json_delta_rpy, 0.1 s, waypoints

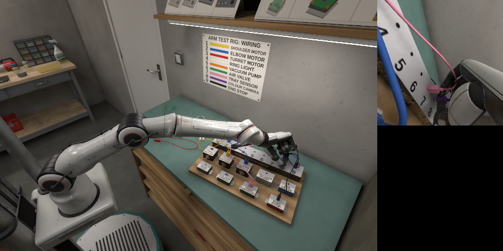R 912 -393 64, 27 -62 -74, 93 36 4, 0, tips 20 53 154, 27 79 158, 9 64 89, -14 61 79, -31 59 72. Base. Camera 273 -674 731, 38 70 -60, 85 -52 -7

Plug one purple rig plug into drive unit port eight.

{"arm": {"position": {"x": 0.6, "y": 0.4, "z": -0.4}, "rotation": {"roll": -0.3, "pitch": 0.3, "yaw": 0.4}, "thumb": {"thumb_x": 7.3, "thumb_y": 21.5, "thumb_z": -11.6}, "index": {"index_x": 3.7, "index_y": -22.0, "index_z": -14.0}, "middle": {"middle_x": 0.0, "middle_y": 0.0, "middle_z": 0.1}, "ring": {"ring_x": 0.1, "ring_y": -0.3, "ring_z": 0.1}, "little": {"little_x": -0.1, "little_y": 0.8, "little_z": 0.3}}, "base": {"forward": -0.2, "left": -0.2, "turn_left": 0.0}}
